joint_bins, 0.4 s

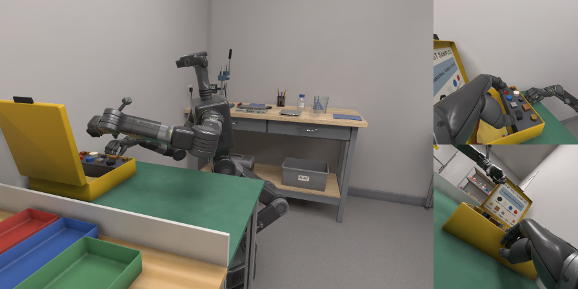R joints 33 13 -24 105 69 -45 -39, 533 37 833, 36 65 -67, 32 58 74, 5, tips 15 36 125, 21 57 126, 4 56 125, -13 58 121, -28 60 109. L joints 109 79 -87 92 150 -58 -17, 495 297 1033, -11 -74 -66, -84 42 -33, 54, tips 15 -12 124, 24 -81 126, 6 -82 126, -10 -40 66, -22 -39 59. Torso joints 173. Base. Camera 257 1408 1307, -17 -94 -29, -98 18 2

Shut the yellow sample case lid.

130 127 126 125 127 130 128 16 128 128 128 128 128 128 128 128 128 128 128 128 128 128 128 128 141 128 128 130 136 160 155 128 129 128 128 126 128 128 127 128 128 128 128 128 128 128 128 128 128 128
